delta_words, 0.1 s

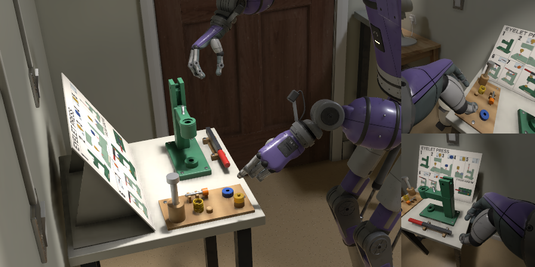R -26 728 1666, 11 88 -46, -97 0 -24, 34, tips 15 23 124, 21 71 125, 4 72 125, -12 72 122. L 53 787 1228, -62 70 35, 52 4 85, 27, tips 15 -18 124, 15 -75 125, 6 -43 74, -10 -40 65. Base. Camera 904, -4 49 87, 100 7 0

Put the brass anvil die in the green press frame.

R left 8 down 4 near 8 close 13t501513497i500491498m500495499r500498500 L left 9 down 22 near 2 tipaway 1 tipright 1 close 1t500499500i500499500m500500500 B500500500
